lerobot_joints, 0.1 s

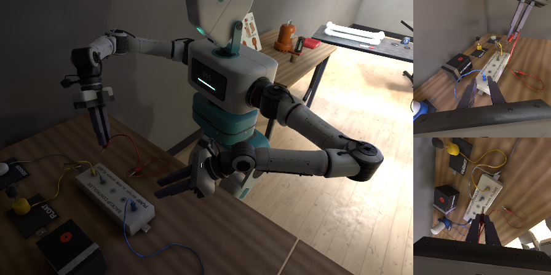R joints 100 27 -86 81 -73 76 110, 541 -26 203, 10 43 -90, -80 -50 -32, 14. L joints 79 88 -81 129 -93 34 2, 481 231 178, 63 -53 -57, -64 -77 0, 32. Torso joints 309. Base. Camera 701 661 762, -51 -58 -63, -79 61 7
{"right_j1.pos": 99.8, "right_j2.pos": 27.3, "right_j3.pos": -86.0, "right_j4.pos": 81.3, "right_j5.pos": -72.6, "right_j6.pos": 75.7, "right_j7.pos": 109.7, "right_grip.pos": 11, "left_j1.pos": 79.3, "left_j2.pos": 88.1, "left_j3.pos": -80.8, "left_j4.pos": 129.3, "left_j5.pos": -92.7, "left_j6.pos": 33.9, "left_j7.pos": 2.1, "left_grip.pos": 25, "t1.pos": 309.1, "forward.pos": 0.0, "left.pos": 0.0, "turn_left.pos": 0.0}

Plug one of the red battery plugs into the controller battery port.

{"right_j1.pos": 98.0, "right_j2.pos": 22.9, "right_j3.pos": -85.2, "right_j4.pos": 76.1, "right_j5.pos": -70.3, "right_j6.pos": 73.8, "right_j7.pos": 115.2, "right_grip.pos": 0, "left_j1.pos": 79.3, "left_j2.pos": 88.1, "left_j3.pos": -80.9, "left_j4.pos": 129.3, "left_j5.pos": -92.5, "left_j6.pos": 33.8, "left_j7.pos": 1.9, "left_grip.pos": 25, "t1.pos": 309.1, "forward.pos": 0.0, "left.pos": 0.0, "turn_left.pos": 0.0}
